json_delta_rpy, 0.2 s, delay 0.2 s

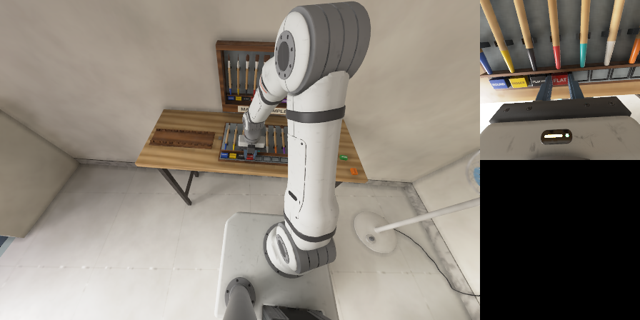R 447 141 21, 0 0 -100, 0 -100 0, 31. Base. Camera -6 156 655, 55 4 -83, 8 -100 0

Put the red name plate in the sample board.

{"arm": {"position": {"x": -0.2, "y": -0.3, "z": 0.0}, "grip": 0.42}}
